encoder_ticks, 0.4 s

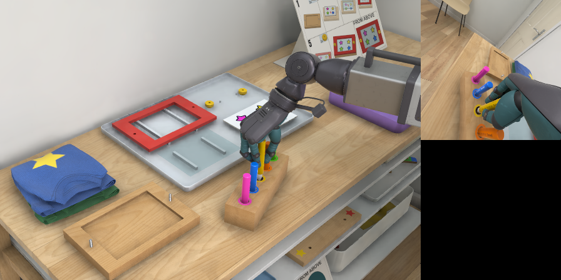R joints -17 89 93 26 -70 -59, 617 261 108, -1 -10 -100, 33 94 -9, 10, tips 14 33 123, 21 58 122, 5 59 123, -9 31 78, -18 32 70. Torso joints 590. Base. Camera -2 1056 842, 58 -59 -56, -70 -71 3
1852,3059,93,2344,1254,1376,10,14,33,123,21,58,122,5,59,123,-9,31,78,-18,32,70,590,0,0,2048

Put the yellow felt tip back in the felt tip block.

1852,3026,94,2350,1284,1359,0,15,41,120,20,54,121,5,56,122,-9,31,78,-17,32,71,590,0,0,2048
